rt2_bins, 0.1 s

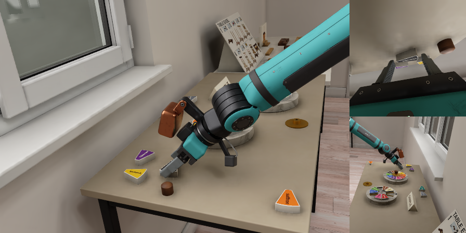R 773 25 24, 73 -6 -68, 8 100 -1, 71. Camera 551 712 447, 26 -89 -38, -97 -24 -10

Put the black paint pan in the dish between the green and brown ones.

0 128 128 128 130 128 128 149
